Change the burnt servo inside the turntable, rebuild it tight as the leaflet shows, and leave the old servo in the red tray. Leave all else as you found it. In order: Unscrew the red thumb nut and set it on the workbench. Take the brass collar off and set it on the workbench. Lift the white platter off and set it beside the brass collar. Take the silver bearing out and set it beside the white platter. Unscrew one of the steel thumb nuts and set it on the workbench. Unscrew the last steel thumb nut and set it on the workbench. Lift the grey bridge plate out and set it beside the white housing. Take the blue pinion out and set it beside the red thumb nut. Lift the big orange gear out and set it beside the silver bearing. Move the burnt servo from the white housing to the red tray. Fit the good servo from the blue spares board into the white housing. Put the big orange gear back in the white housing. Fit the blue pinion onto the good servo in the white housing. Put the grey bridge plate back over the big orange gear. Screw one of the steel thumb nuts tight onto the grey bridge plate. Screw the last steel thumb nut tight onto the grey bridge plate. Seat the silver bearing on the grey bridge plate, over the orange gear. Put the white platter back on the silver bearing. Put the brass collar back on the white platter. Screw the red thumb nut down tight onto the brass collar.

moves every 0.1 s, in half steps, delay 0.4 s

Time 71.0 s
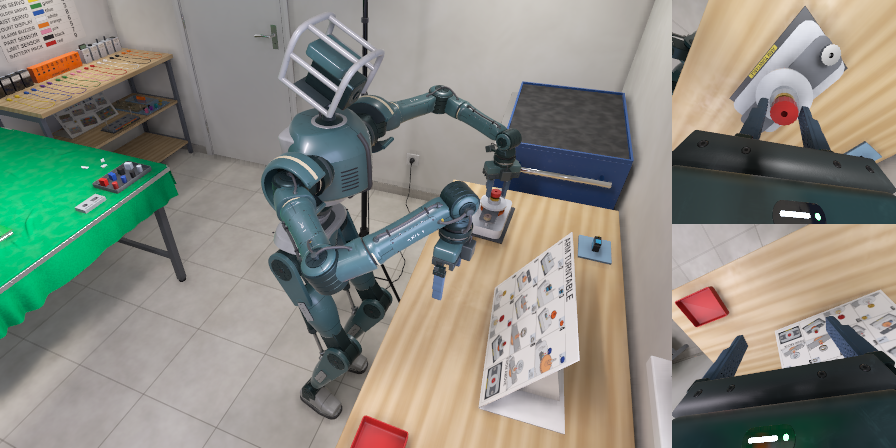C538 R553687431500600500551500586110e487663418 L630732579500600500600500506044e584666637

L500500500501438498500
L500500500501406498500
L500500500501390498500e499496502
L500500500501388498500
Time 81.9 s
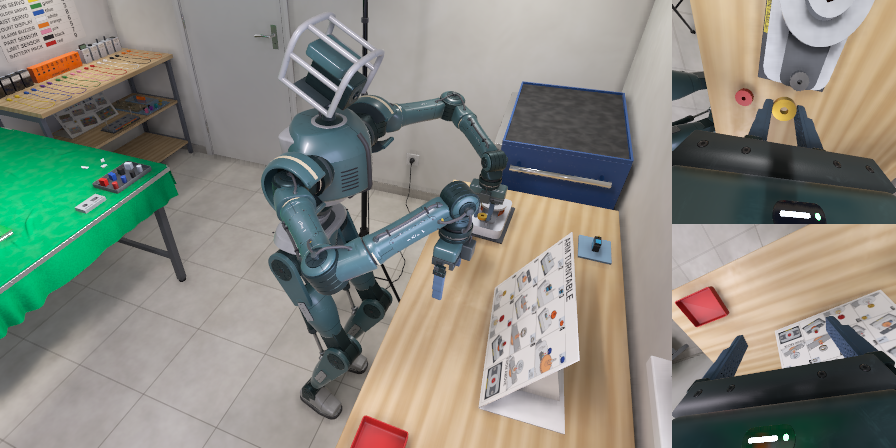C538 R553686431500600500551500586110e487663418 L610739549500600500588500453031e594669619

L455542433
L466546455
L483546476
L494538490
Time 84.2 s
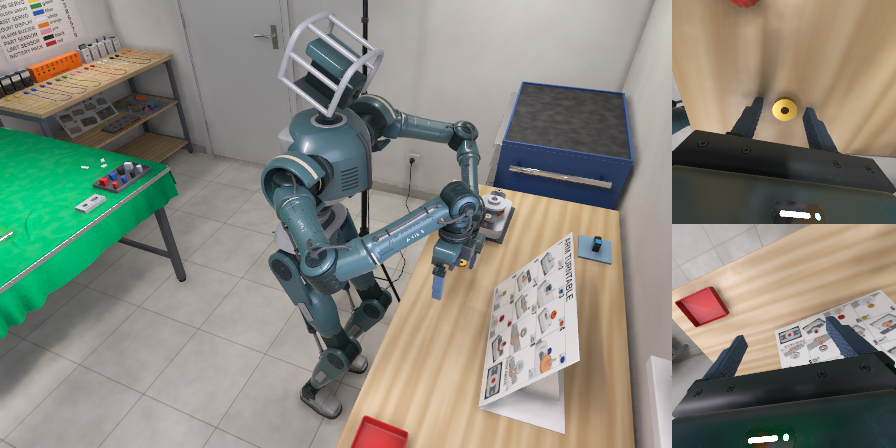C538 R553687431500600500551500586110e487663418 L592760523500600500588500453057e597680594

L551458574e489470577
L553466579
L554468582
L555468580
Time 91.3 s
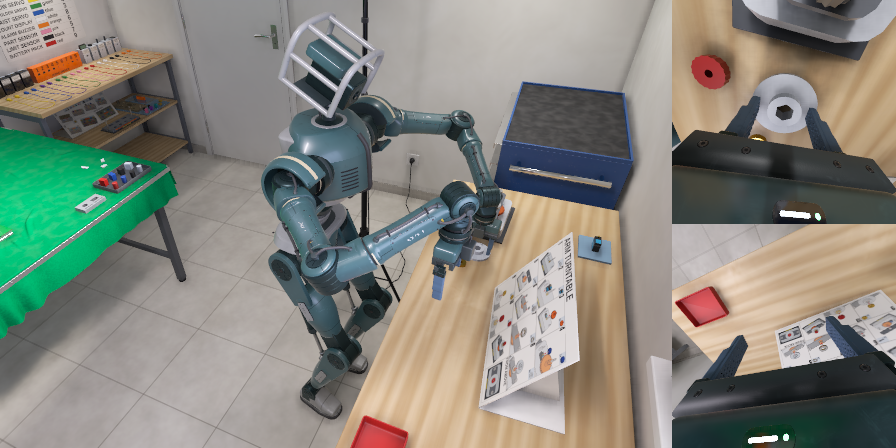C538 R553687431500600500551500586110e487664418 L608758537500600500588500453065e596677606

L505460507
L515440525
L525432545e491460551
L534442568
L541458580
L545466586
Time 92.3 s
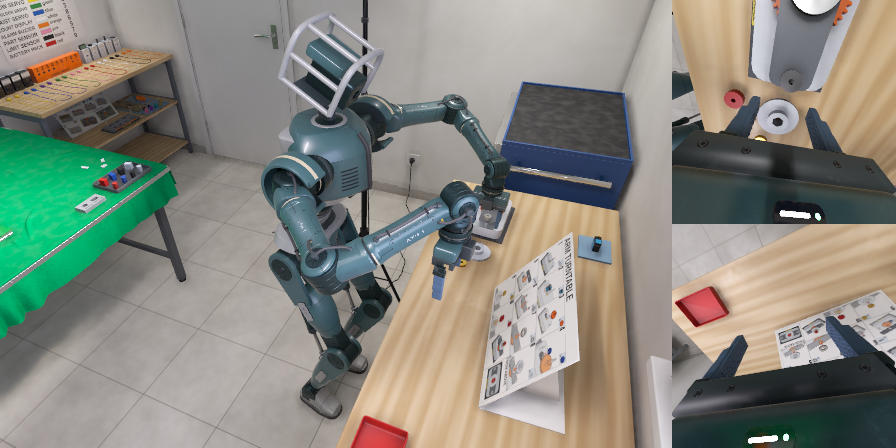C538 R553687431500600500551500586110e487663418 L618740556500600500588500453065e591668624

L533480560
L520496536
L508510515
L503512504
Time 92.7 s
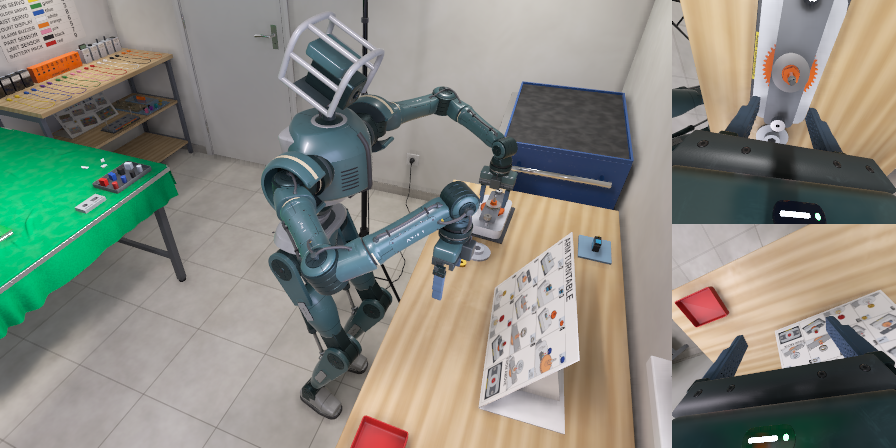C538 R553687431500600500551500586110e487663418 L628733574500600499588500453065e585666635

hold
L500502500
hold
hold
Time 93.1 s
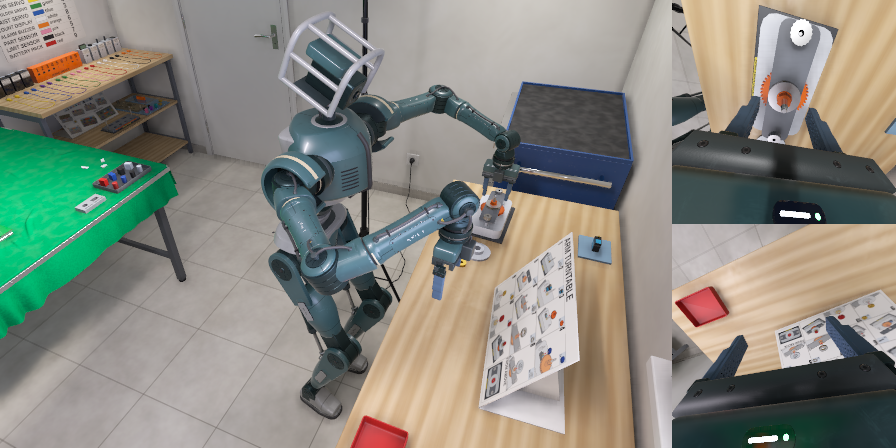C538 R553687431500600500551500586110e487663418 L630734579500600500588500453065e584666637

hold
L498512499
L498524499e504498495
L500532500
L500534500
L497530501
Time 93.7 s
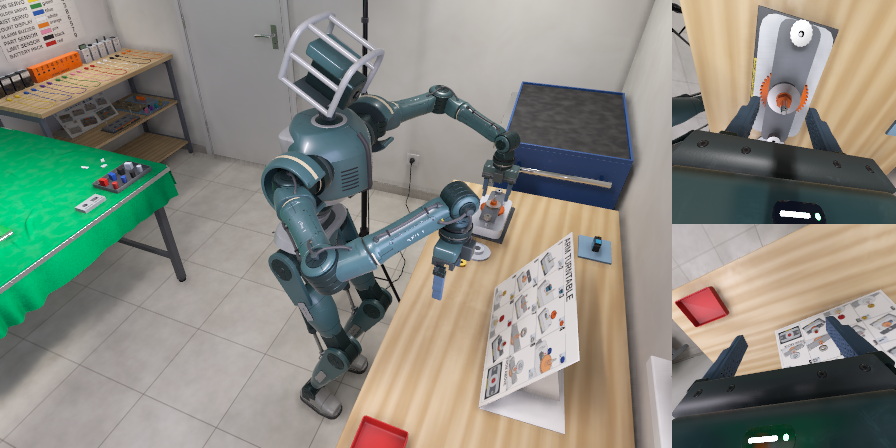C538 R553687431500600500551500586110e487663418 L630735579500600500588500453065e584666637

L500518500
hold
L500502500
hold
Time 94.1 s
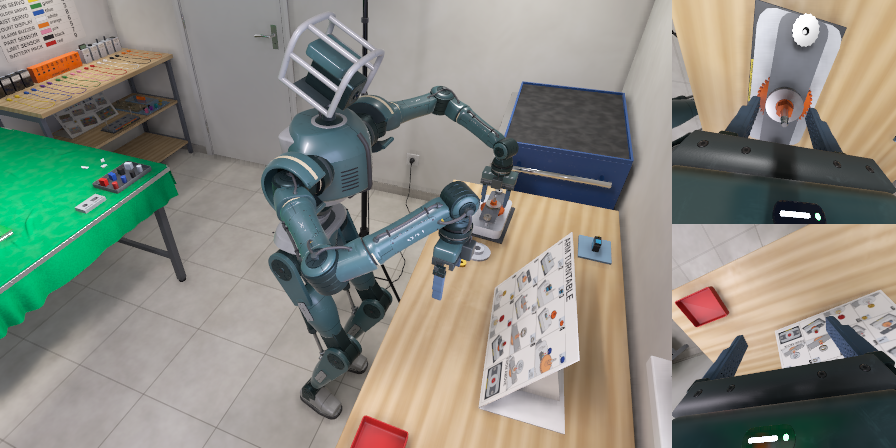C538 R553687431500600500551500586110e487664418 L630742579500600500588500453065e584667636

hold
L500500500500500500475
hold
hold
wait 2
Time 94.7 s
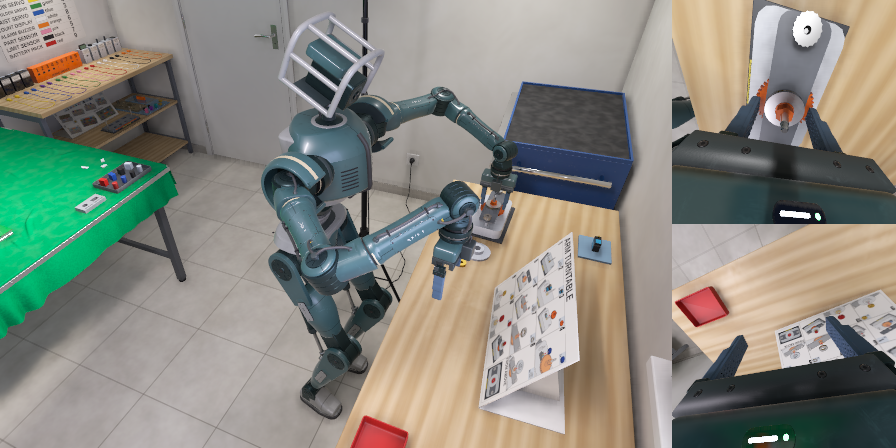C538 R553687431500600500551500586110e487664418 L630743579500600500588500453065e585667635

hold
hold
hold
L500482500
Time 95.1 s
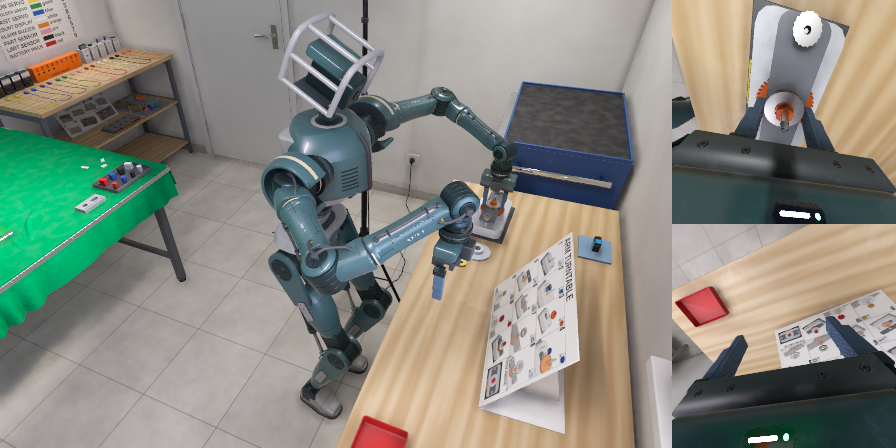C538 R553687431500600500551500586110e487664418 L630743579500600500588500453051e585667635

L500464500
L500452500
L498446499
L498442495
L497446483
L489472450
L478504418
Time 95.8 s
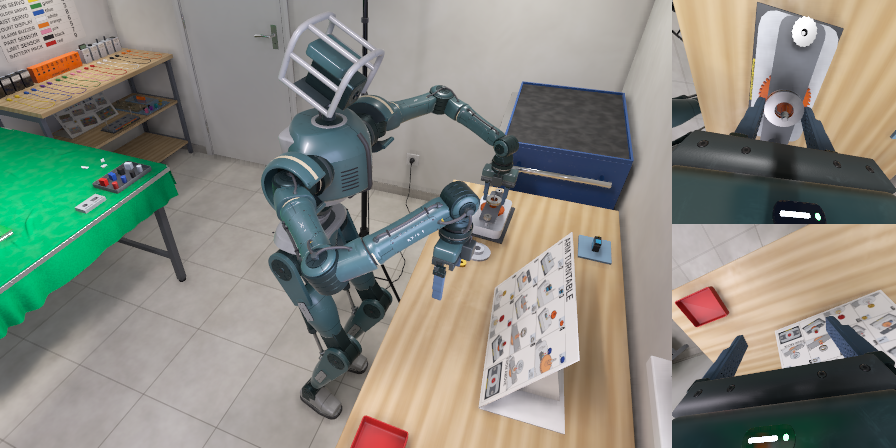C538 R553687431500600500551500586110e487664418 L630735579500600500588500453051e584665637

L473526400e540502437
L473532400e538502432
L473534400
L473534400
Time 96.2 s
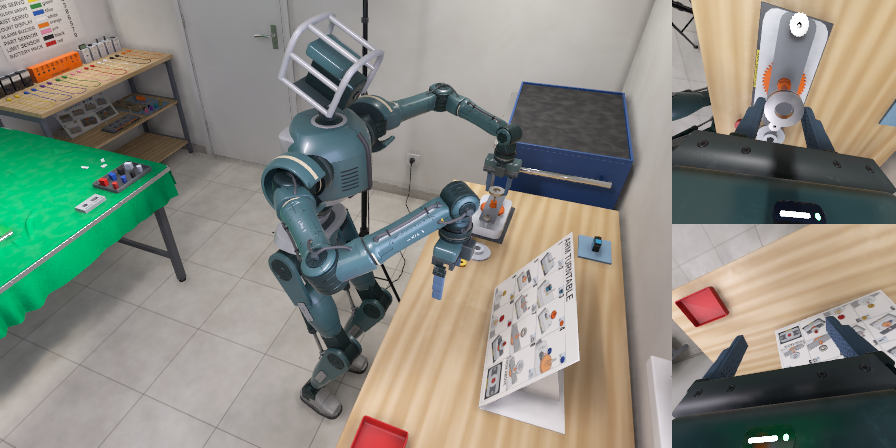C538 R553686431500600500551500586110e487664418 L628727571500600500588500453051e587664632

L472534397
L473534400
L473534400
L472534402e510518411
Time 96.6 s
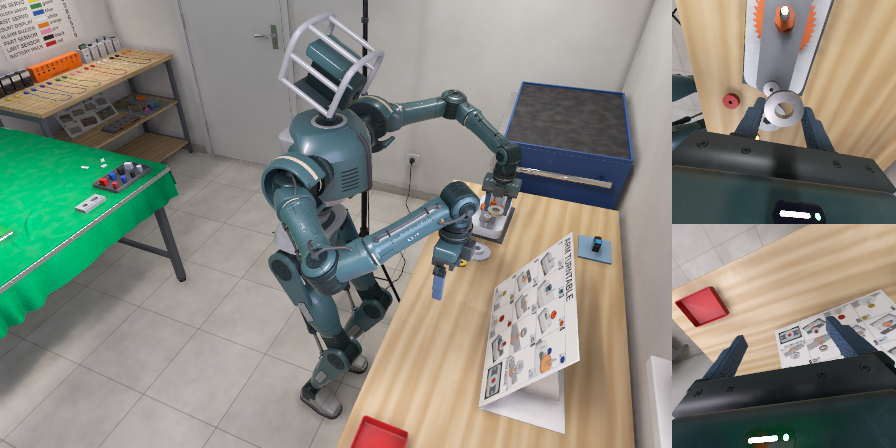C538 R553687431500600500551500586110e487664418 L622734549500600500588500453051e595666616

L473544409e504518409
L479556421e497528419
L485564448
L493560474
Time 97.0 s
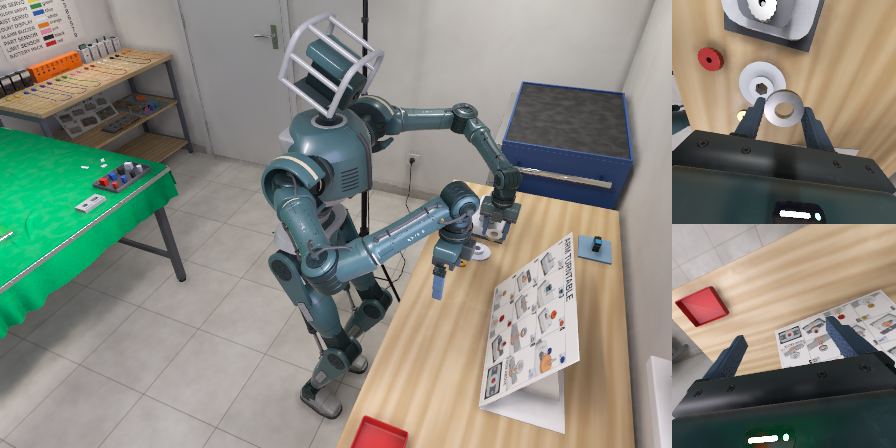C538 R553686431500600500551500586110e487664418 L616741527500600500588501453051e599671596

L499544493
L500530500
L499522502
L500518500
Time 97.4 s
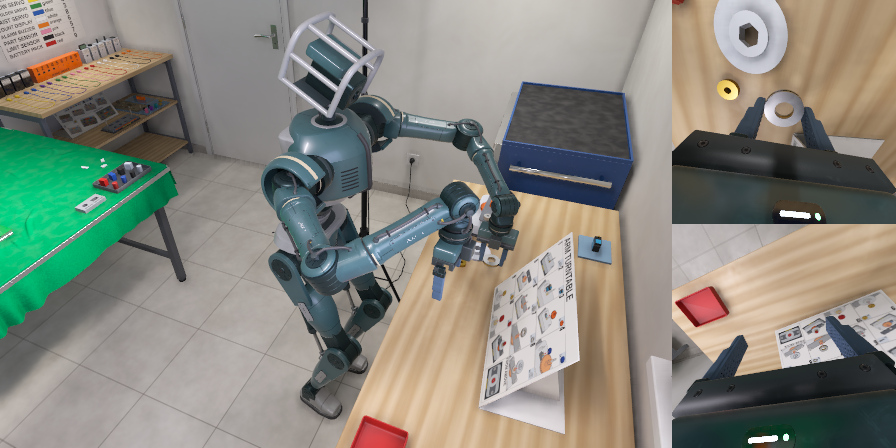C538 R553687431500600500551500586110e487664418 L612754513500600500588501453051e598678583

hold
hold
hold
L499504502500500500514
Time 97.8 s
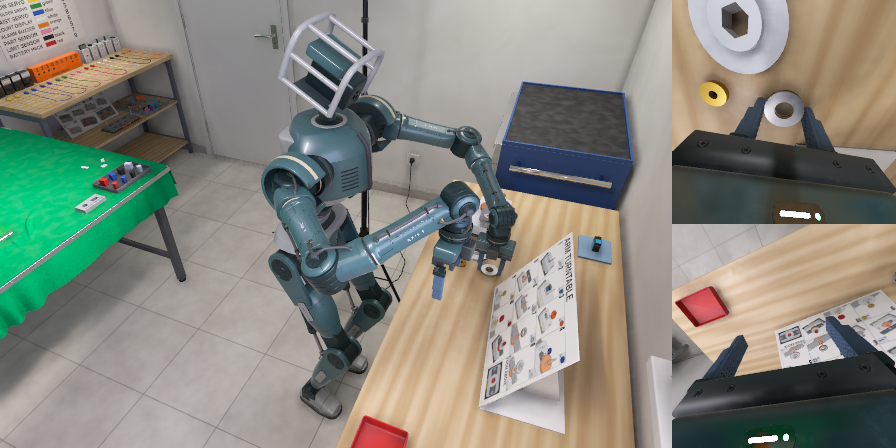C538 R553687431500600500551500586110e487664418 L612760512500600500588500453051e597681582

L500502500500500500513
L500500500
L502498501
hold
hold
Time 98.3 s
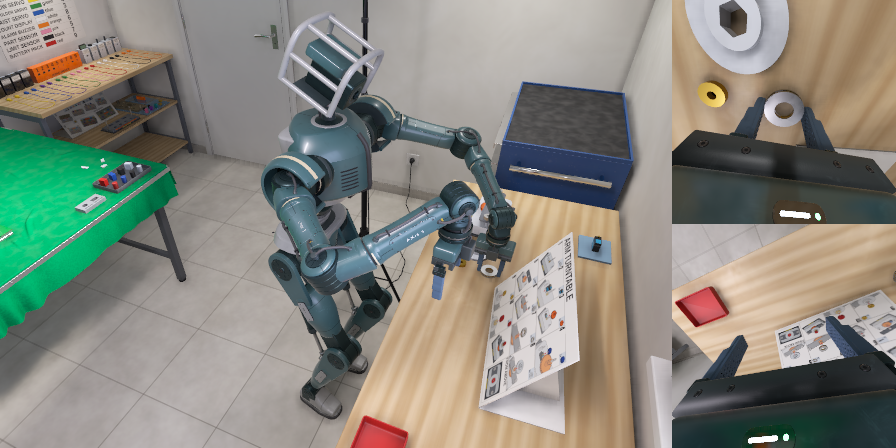C538 R553687431500600500551500586110e487664418 L612760512500600500588500453057e597681582

hold
hold
L499480502500502500500
L502460505500508500500
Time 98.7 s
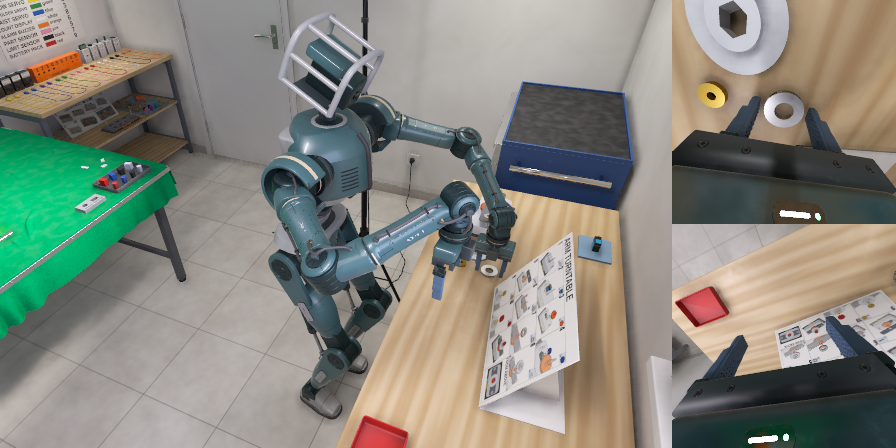C538 R553687431500600500551500586110e487664418 L612760512500600500588500453064e597681582

L505438522500528500500
L508430544500552500500e510456554
L512438566500578500500e506458570
L515454583502598501500e500466578
L514462589501606503500e494470586
L514462589501606503500
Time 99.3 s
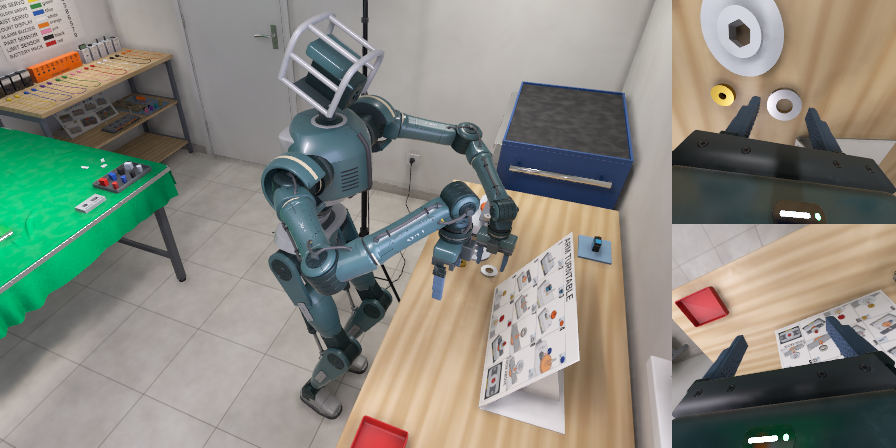C538 R553687431500600500551500586110e487664418 L613750516500600500580500441064e599674589

L516462590501608503500
L516460586499606502500
L514464585500602500500
L512472575502590501500e476484559
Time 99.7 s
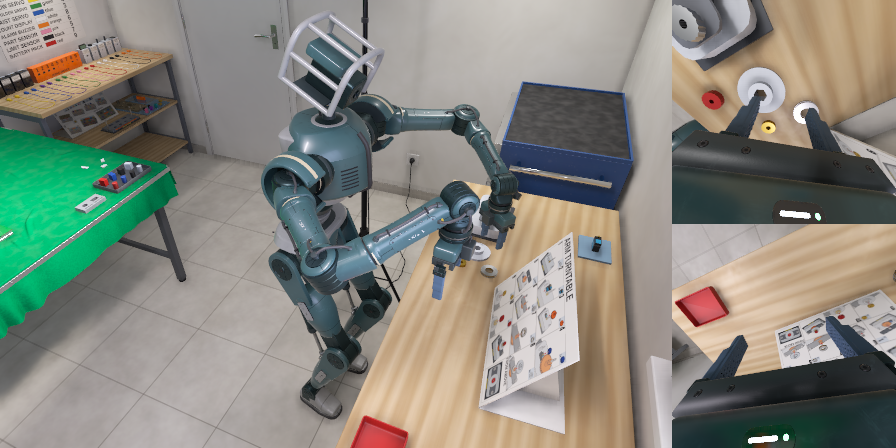C538 R553687431500600500551500586110e488664418 L616740534500600500520500402064e597668607

L510496556502568501500e483488540
L506520538500548500500
L504528520500526500500
L502522505
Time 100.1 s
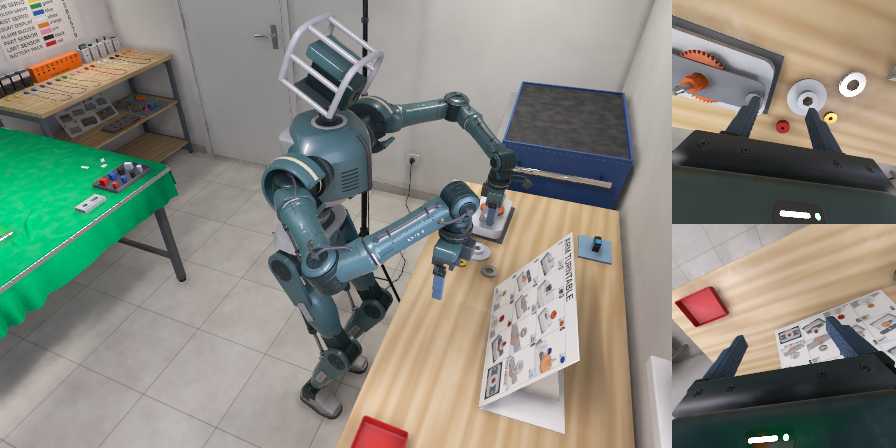C538 R553686431500600500551500586110e487664418 L619732552500600500446500416064e592664624

L500514500
L500506500
hold
hold
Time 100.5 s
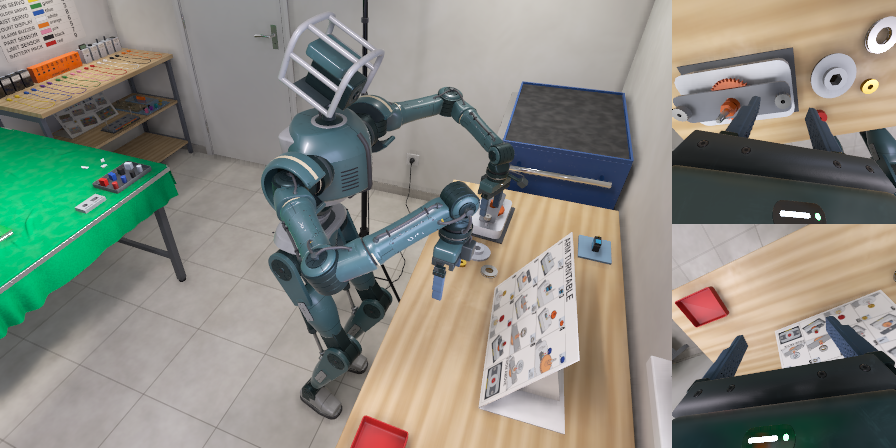C538 R553687431500600500551500586110e487664418 L620735560500600500423500436064e590665627

hold
L499516502502500501475
L498530504
L499532502
L501522503
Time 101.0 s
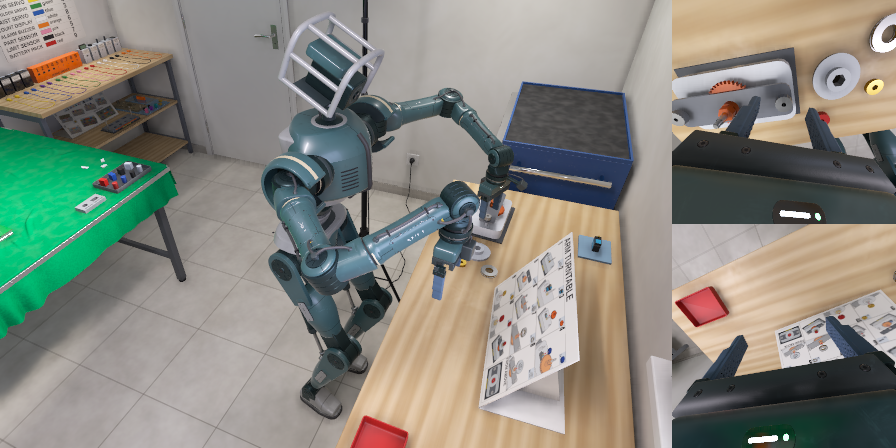C538 R553687431500600500551500586110e487664418 L620736560500600500423500436064e590665627

L500512500
L500504500
hold
hold
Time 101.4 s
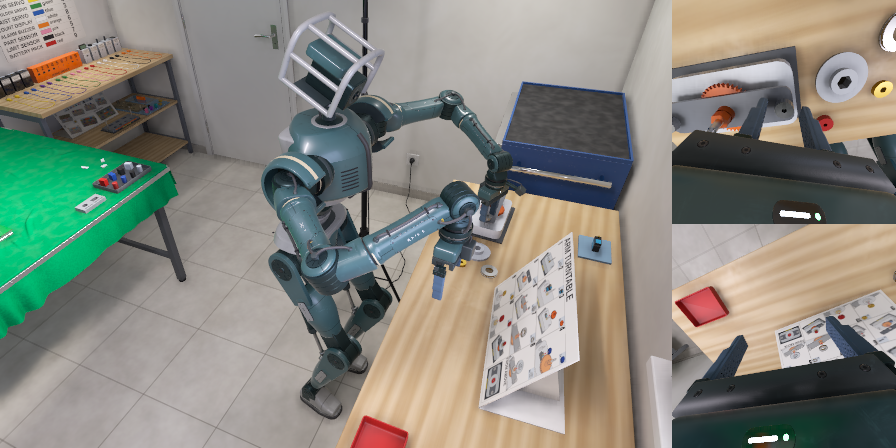C538 R553687431500600500551500586110e487664418 L620742560500600501423500436039e590667626

L500498500500500500475
hold
hold
hold
hold
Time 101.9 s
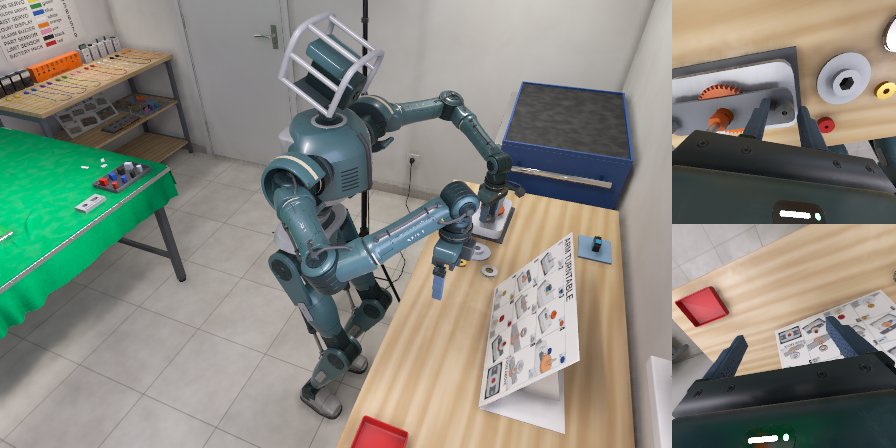C538 R553687431500600500551500586110e487664418 L620743560500600501423500436033e590667626

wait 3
L502500501500488500500
L502500501498472499500
L502500501498436499500
L502500501501402498500
L502500501501388498500e501498498
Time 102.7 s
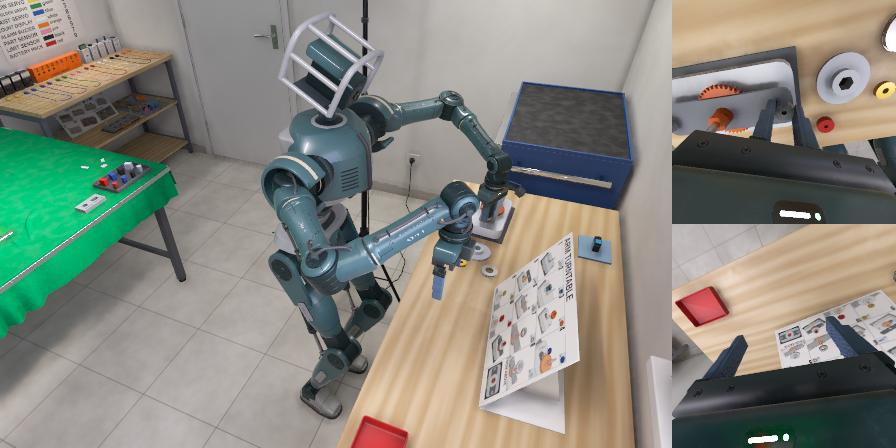C538 R553687431500600500551500586110e487664418 L620743560500600501424500435024e590668626

L502500501501384498500
L501500503501382498500
L501500503503384499500
L501500503503384499500e502500496
